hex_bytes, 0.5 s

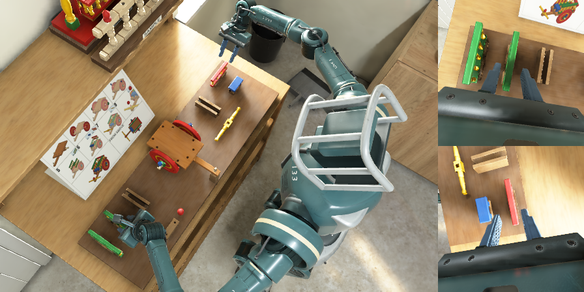R 127 1411 995, -27 86 -43, -84 0 54, 38. L -206 1418 329, -48 82 31, 55 0 84, 38. Base. Camera 1547, 6 92 40, 100 -7 0

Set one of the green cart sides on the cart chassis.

800800800800800800A8782B7FBA1E800800800A85800800800
